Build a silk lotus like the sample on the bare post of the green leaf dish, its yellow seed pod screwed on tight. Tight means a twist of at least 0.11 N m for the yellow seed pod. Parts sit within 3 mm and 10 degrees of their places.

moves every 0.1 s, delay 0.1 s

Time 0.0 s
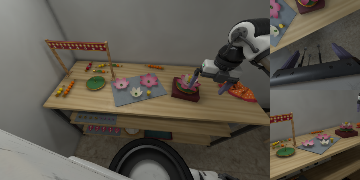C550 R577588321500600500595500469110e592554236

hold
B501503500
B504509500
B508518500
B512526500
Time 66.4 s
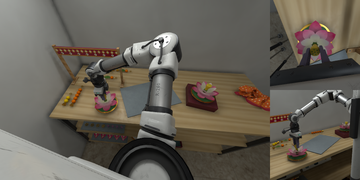C550 R450644353501600500501500600030e526545328

hold
R500500500
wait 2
R500500500500477500500
R499500500500455500500
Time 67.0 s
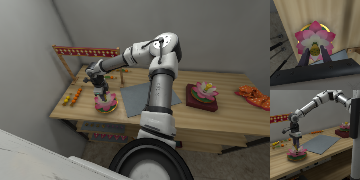C550 R450644353501600500501500600037e526545328

R499500500500447500500
R500501500500447500500
R500500500500446500500
R500500500500446500500
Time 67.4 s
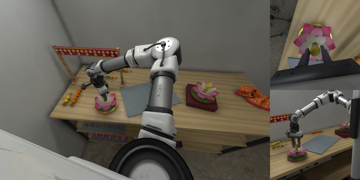C550 R449644353501600500434501575037e529550329

R501500500500447500500
R500500500500447500500
R500500500500446500500
R500500500500446500500
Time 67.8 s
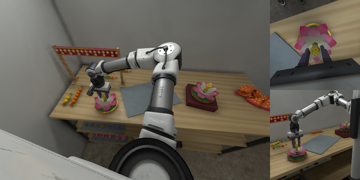C550 R449644353501600500400501503037e531554329

R500500500500446500500
R500501500500446500500
R500501500500447500500
R500500500500447500500
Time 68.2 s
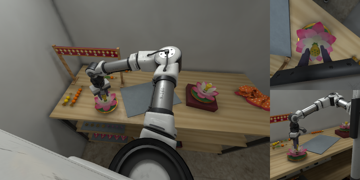C550 R449644353501600500429500429037e532558330

R500500500500446500500
R500500500500446500500
R500500500500446500500
R500500500499446500500
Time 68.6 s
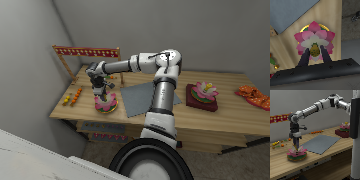C550 R449644353501600500503500400037e533561330

R500500500499447500500
R500500500500447500500
R500500500500446500500
R500500500500446500500
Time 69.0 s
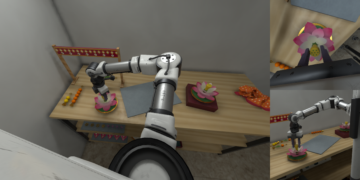C550 R449644353501600499574499433037e534563330

R500500500500446500500
R500500500500450500500
R500500500500469500500
hold
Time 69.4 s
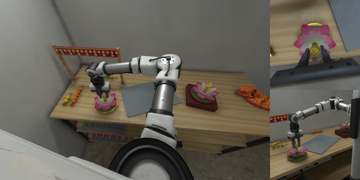C550 R449644353501600500600499506037e534565331

R500500500500499500500
R500500500500500500463
hold
hold
hold
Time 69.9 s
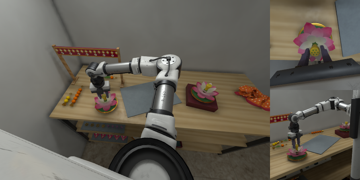C550 R449644353501600500599500516037e534565331

hold
hold
R500500500500504500500
R500500500500523500500
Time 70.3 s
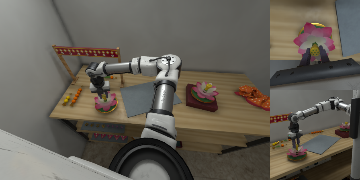C550 R449644353501600500599499515029e534565331

R500500500500544500500
R500500500500553500500
R500500500500555500500
R500500500500555500500
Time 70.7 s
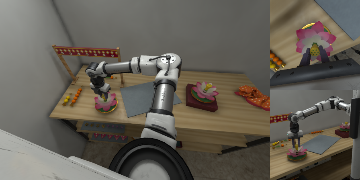C550 R449644353500600500588499453029e534564331

R501500500500555500500
R501500500500555500500
R501500500500556500500
R501500500500556500500
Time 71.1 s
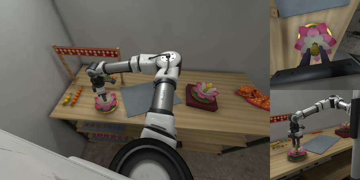C550 R449644353500600500524500403029e534562330

R501500500500555500500
R501500500500555500500
R501500500500555500500
R501500499500555500500
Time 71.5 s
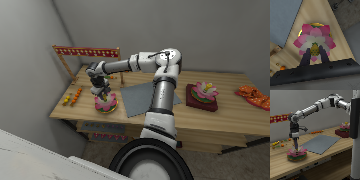C550 R449644353500600500444500417029e533559330

R501500499500555500500
R501500499500555500500
R500500499500555500500
R500500499500555500500
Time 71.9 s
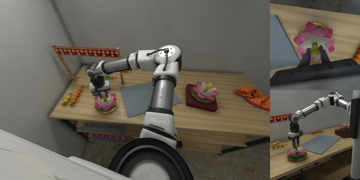C550 R449644353500600500401500486029e532556330

R500500499500556500500
R500500499500556500500
R500500499500555500500
R500500499500555500500
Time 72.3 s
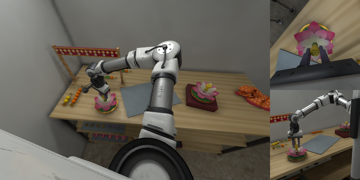C550 R449644353500600500424500565029e530552329

R500500500500552500500
R500500500500538500500
R500500500500523500500
R500500500500516500500
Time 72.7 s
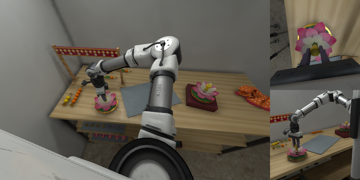C550 R449644353501600500479500598029e528548329

R500500500500514500500
R500500500500514500500
R500501500500514500500
R499502497499513500500e480472493
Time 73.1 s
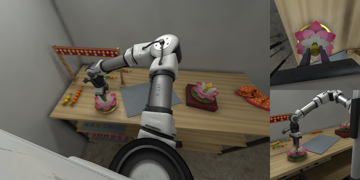C550 R449644353501600500501500600029e527547328

R499501499500511500515e467454486
R500500500500507500507
Re492491496
hold
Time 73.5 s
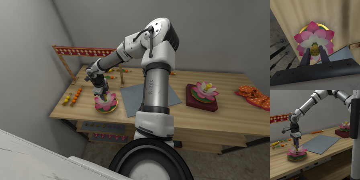C550 R450644353500600499515501599029e519535325

hold
hold
hold
hold
R500501499500477500500e518524509
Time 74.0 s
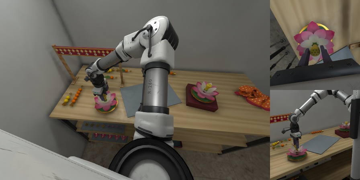C550 R449644353501600499515501599036e518534324

R500501499500454500500e533544514
R501500501500447500500e527538510
R500500501500446500500
R499500500500446500500
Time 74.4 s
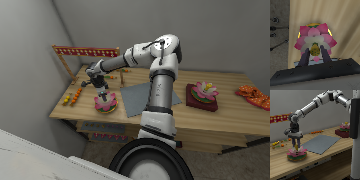C550 R449644353500600499453501588036e527547328

R500500500500446500500
R501500500500446500500
R501500500500446500500
R499500500500446500500
